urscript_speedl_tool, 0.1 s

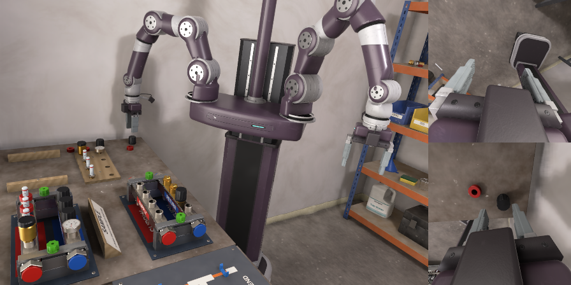R -328 518 1420, 0 100 -1, -59 1 81, 49. L 482 373 881, 0 100 0, -94 0 35, 94. Base. Camera 600, 4 36 93, 100 -10 0

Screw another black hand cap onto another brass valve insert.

speedl(in_tool([-0.008, 0.011, 0.065, 0.00, 0.00, 0.00]), a=5) # right
rq_move(122) # right
speedl(in_tool([-0.002, 0.005, -0.002, 0.00, 0.00, 0.00]), a=5) # left
rq_move(0) # left
set_base([0.000, 0.000, 0.00])
